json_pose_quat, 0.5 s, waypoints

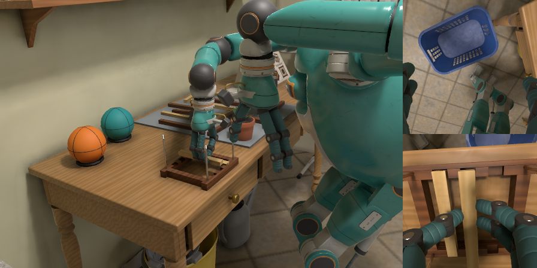R 432 120 55, 0 -1 -100, 50 87 -1, 13, tips 0 -16 144, 12 14 146, -12 14 146. L 310 424 219, 0 0 -100, 56 -83 0, 126, tips 0 75 145, 12 -74 147, -12 -74 147. Base. Camera 359 1049 514, 8 -92 -39, -100 -7 -5
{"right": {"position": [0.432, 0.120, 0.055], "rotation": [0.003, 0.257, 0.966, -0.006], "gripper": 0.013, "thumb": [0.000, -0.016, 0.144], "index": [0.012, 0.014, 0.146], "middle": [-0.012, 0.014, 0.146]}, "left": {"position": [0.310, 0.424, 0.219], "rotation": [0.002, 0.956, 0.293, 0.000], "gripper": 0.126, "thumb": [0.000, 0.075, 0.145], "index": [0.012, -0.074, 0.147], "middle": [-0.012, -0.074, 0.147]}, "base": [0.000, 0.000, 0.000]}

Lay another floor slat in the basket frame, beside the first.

{"right": {"position": [0.431, 0.121, 0.046], "rotation": [0.003, 0.257, 0.966, -0.004], "gripper": 0.000, "thumb": [0.000, -0.003, 0.139], "index": [0.012, 0.003, 0.142], "middle": [-0.012, 0.003, 0.142]}, "left": {"position": [0.310, 0.423, 0.219]}}
